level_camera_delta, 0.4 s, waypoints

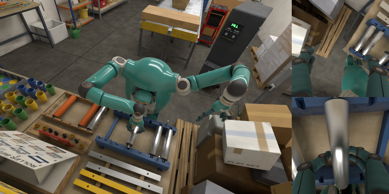R 32 835 454, -2 100 0, -95 -2 31, 40, tips 0 -30 145, 12 27 147, -12 27 147. L 434 592 421, 0 100 0, -99 0 -15, 126, tips 0 75 145, 12 -74 147, -12 -74 147. Base. Camera 930, 9 73 67, 99 -12 0

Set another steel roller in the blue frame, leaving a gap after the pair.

R500501501500500500485t500532487i500474491m500474491 L500500500 B500500500
